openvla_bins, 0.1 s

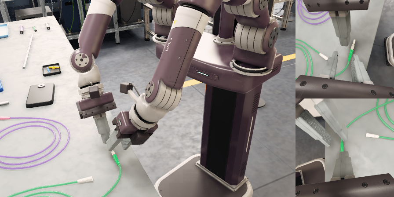R -115 112 793, 29 96 4, -87 28 -41, 0. L -78 120 753, -50 58 64, 81 4 59, 34. Base. Camera 570, -4 -85 -53

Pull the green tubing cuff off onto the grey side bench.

128 128 128 128 128 128 0 128 128 128 128 128 128 92 128 128 128
